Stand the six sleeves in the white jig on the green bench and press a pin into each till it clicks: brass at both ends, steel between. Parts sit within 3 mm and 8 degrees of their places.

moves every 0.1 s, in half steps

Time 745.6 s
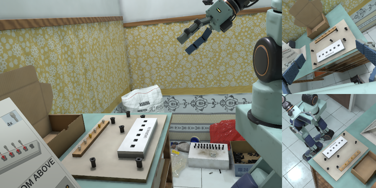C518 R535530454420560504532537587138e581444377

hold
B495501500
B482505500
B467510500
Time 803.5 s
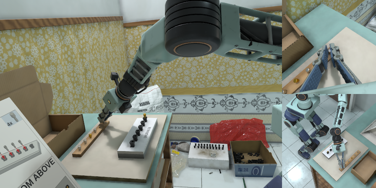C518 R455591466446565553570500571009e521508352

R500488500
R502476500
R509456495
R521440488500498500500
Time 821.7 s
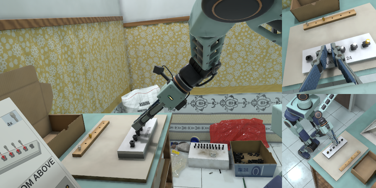C518 R491584427427566519525500597015e533495337

R498498500
R498490500
R492484499
R469482493500498500500
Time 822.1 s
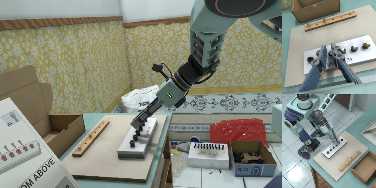C518 R489581427427566519525500597015e535493337

R441484489500494500504
R419490484500492500500
R405496481500490500500e494512497
R404498479500488500500e488518501
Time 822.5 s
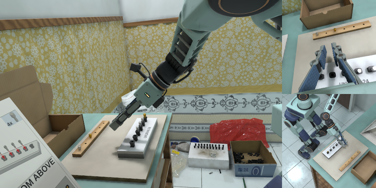C518 R474580424426566514519500598019e535493336

R405500481500488500500
R403502483500488500500
R405508483500490502500
R419518484502492502500
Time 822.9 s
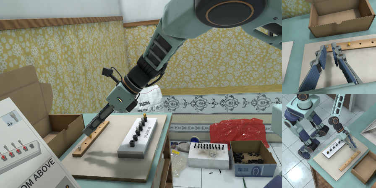C518 R453581421426566508511500599019e531496339

R433526486500494502500
R461528492500496500500
R484524497
R498514500
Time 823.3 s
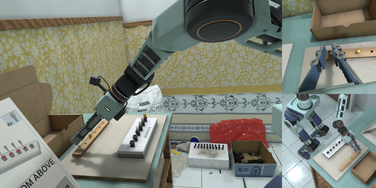C518 R443587418426567505507500600019e528502341

hold
hold
R500500500
R500502500
R500510500
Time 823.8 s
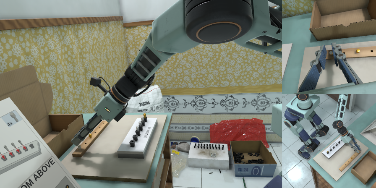C518 R443587419425566506508500600019e528502341

R502518500
R500520500
R500518500
hold
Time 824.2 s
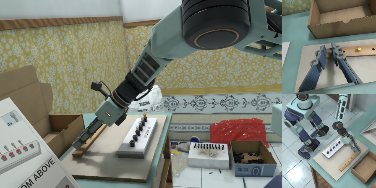C518 R444591419425566506508500600019e526505341

hold
hold
R500500500500500500481
hold
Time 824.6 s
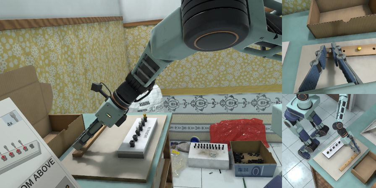C518 R444591419425566506508500600019e526505341

hold
hold
hold
hold
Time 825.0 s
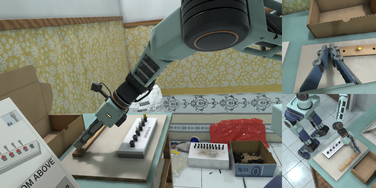C518 R444591419425566506508500600009e526505341

R500494500
R500484500e505496494
R506466499
R516448499
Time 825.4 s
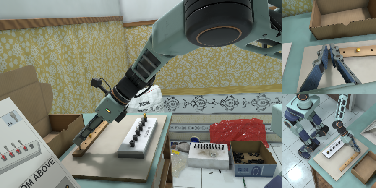C518 R444586419425566506508500600009e527503340

R538440502
R568452500
R588474502
R598488501
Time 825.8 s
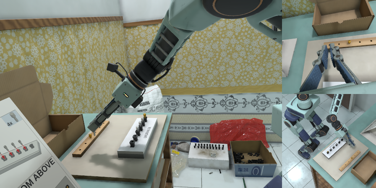C518 R460577419425566506508500600009e534493338

R598498501e517482490
R600502501
R594504503
R586506502
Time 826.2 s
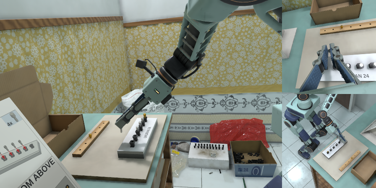C518 R481577419425566506508500600009e537489337

R566510502
R540514502e491508505
R520512502e490512501
R506506501e496504500
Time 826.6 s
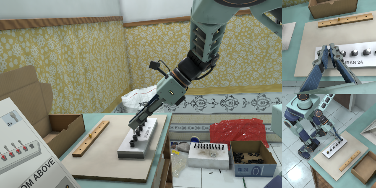C518 R489579419425566506508500600009e536489338

hold
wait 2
R500502500
R500504500
R500506500
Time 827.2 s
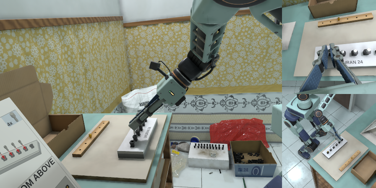C518 R489579419425566506508500600009e536490338

R500510500
R500512500
R500512500
R500510500
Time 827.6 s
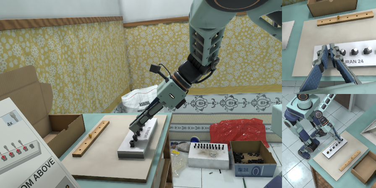C518 R489582419425566506508500600009e535491339

R500510500
R500512500
R500512500
R498508500
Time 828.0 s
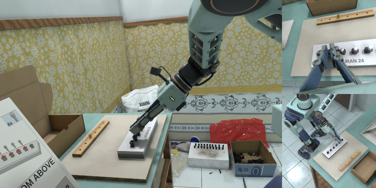C518 R489583419425566506508500600009e534492339

hold
hold
R500500500
hold
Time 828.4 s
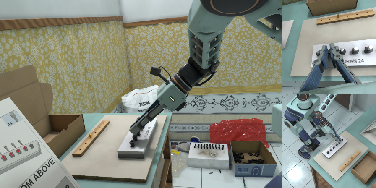C518 R489583419425566506508500600009e534492339

hold
hold
hold
R500502500500500500510
R500502500500500500506
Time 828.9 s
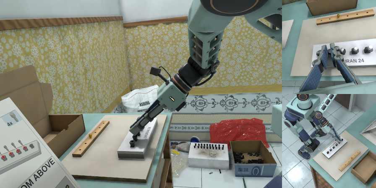C518 R489584419425566506508500600015e534492339

hold
hold
R498494500
R494486501
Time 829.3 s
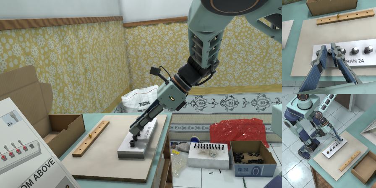C518 R489583419425566506508500600015e534492339

R479482508500504500504
R450484523500512500500
R422490535500522500500
R406494540500530500500e502516480
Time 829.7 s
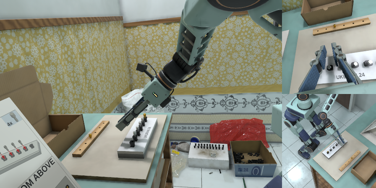C518 R476580425426566514519501598019e535491338

R402498541502536500500
R400502543502538500500
R404508543500536500500
R416518538500530500500
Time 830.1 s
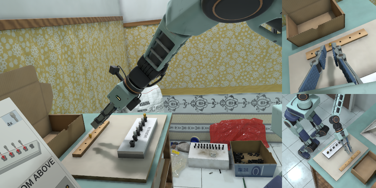C518 R455581434433567532543500590019e533495338

R435526530502520502500
R464530517502510502500
R487524507
R498514502
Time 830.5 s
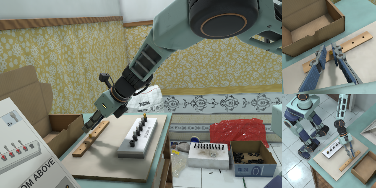C518 R448586437435566537549500587019e529500340

R500504500
hold
hold
R500510500500502500500
R498518500
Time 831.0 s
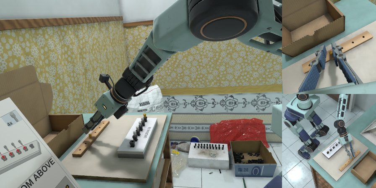C518 R448587437435566537549500587019e529501340

R498520500
R500516500
hold
hold
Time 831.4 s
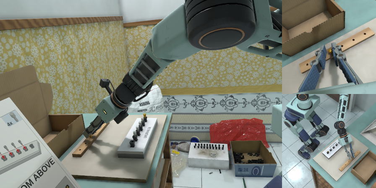C518 R448591437435566537550500587019e528504340

R500500500
R500500500502500500481
hold
R500500500
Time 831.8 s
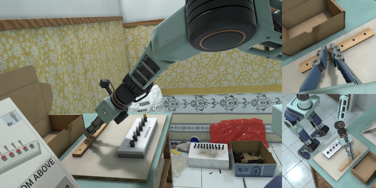C518 R448591437435566538549499587010e528505339

hold
hold
hold
R500494500
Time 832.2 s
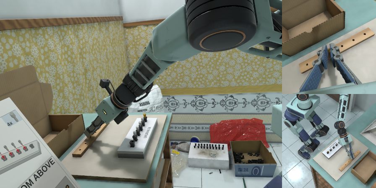C518 R448591437435566538549499587009e528505339

R500482500
R504464496
R515444489
R534440475
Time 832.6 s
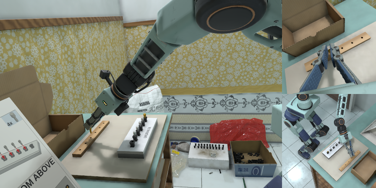C518 R450581436434565538549499587009e531498338

R558456459
R575474447
R582490441
R584500439498500498500
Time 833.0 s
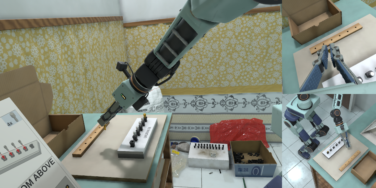C518 R467576424434565538549500587009e544490328

R582504441
R580506443
R573508447
R558510459
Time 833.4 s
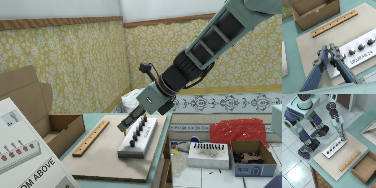C518 R483577412434566537549500587009e558487316

R536514475
R517514488
hold
hold
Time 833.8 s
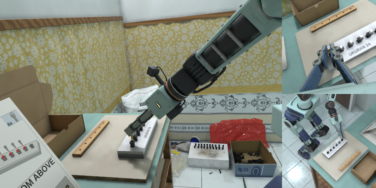C518 R486579410435566537549500587009e562489313

hold
hold
R498502500
R498506500
R500510500
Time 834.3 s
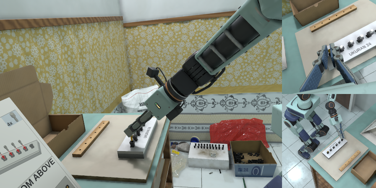C518 R486580410435566537549500587009e561490313

R500510502
R500512502
R500512500
R500512500
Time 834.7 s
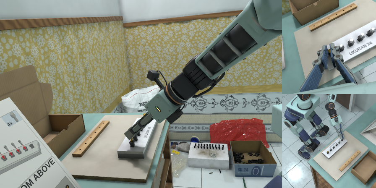C518 R486582410434566537549500587009e560492312

R500512500502500500500
R500510500
R500506500500500500500
hold
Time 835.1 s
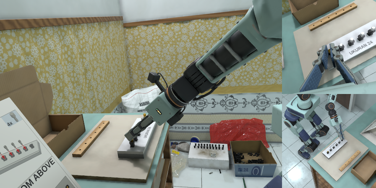C518 R486583410434565538549500587009e559495311

R500504500
hold
hold
R500500500500500500500
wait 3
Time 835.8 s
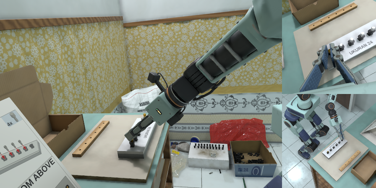C518 R486583410434565538549500587009e559495311

R500500500500500500510
R500500500500500500506
hold
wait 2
R500498500
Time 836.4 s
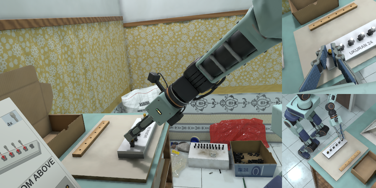C518 R486583410434565538549500587015e559495311

R500492500
R500488500
R500486500
R500490500
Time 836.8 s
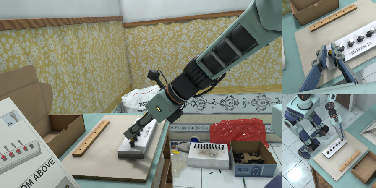C518 R486581410434565538549500587015e560492311

R500496500500500498500
hold
R500500500500500500485
R500500500
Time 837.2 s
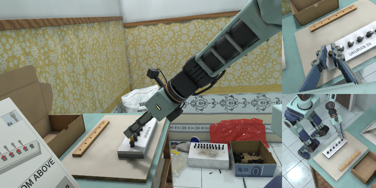C518 R486580410435566538549499587015e561491312

hold
hold
hold
R500506500
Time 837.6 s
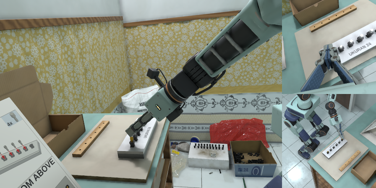C518 R486580410435566538549499587000e561491312

R500516500
R500520500
R500524500
R500524500
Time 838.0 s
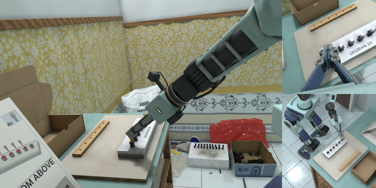C518 R486583410434565538549500587000e559495311

hold
hold
R500500498
R502488504
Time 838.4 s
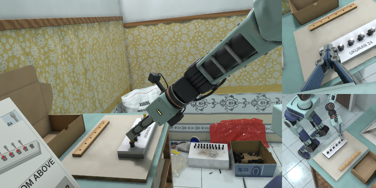C518 R486583410434564538549500587000e559495310

R505480529498500498500
R511480551498500498500
R510500545498500498500
R506518525
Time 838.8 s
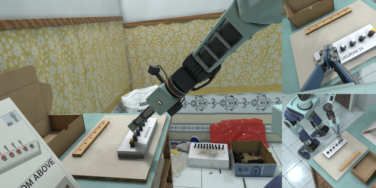C518 R488580417435566537549500587000e554491317

R501526508
R502524502
R502522498
hold
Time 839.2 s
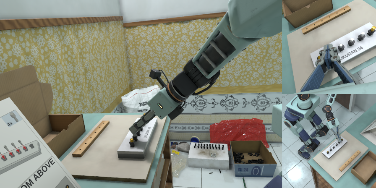C518 R488583418435566537549500587000e551495317

hold
R500514500
R500512500
R500500500
R502488504
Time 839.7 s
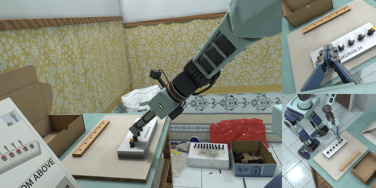C518 R488583418435566537549500587000e551494317

R505480529498500498500
R511480551498500496500
R510500545
R506518523
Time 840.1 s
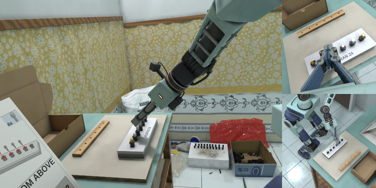C518 R490580426437568537549499587000e547490324

R501524506
R502524502
R502522500
R500516500
